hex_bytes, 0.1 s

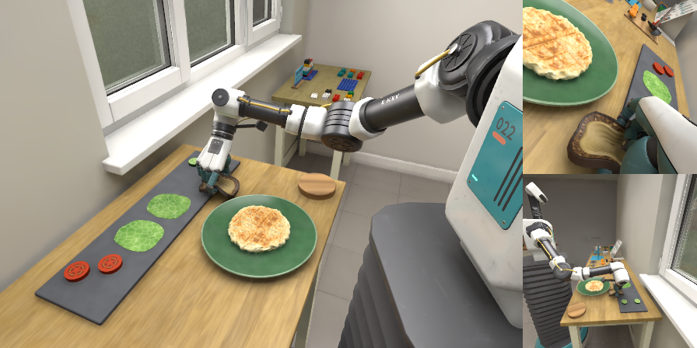R -103 566 745, 0 100 -2, -37 -2 -93, 26, tips 16 19 107, 16 77 108, 6 44 70, -10 41 62, -22 40 56. Base. Camera 582, 1 57 82, 100 -2 0

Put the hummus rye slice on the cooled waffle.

80780776D7FF8037E5BDA8008008008008008008007FF8108017FD810800800800800800800
